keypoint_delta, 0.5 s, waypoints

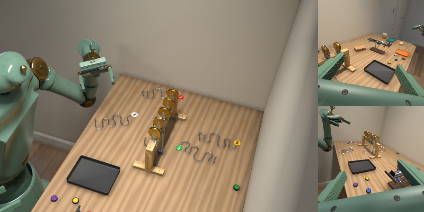R -409 1115 717, 74 13 67, 66 -38 -65, 110. L -185 1088 1239, 28 17 -95, -95 16 -25, 110. Base. Camera 1351, 4 69 72, 100 -6 0

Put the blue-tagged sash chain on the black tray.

R500499502500501500500501500 L500501502500499500500499500 B499493500
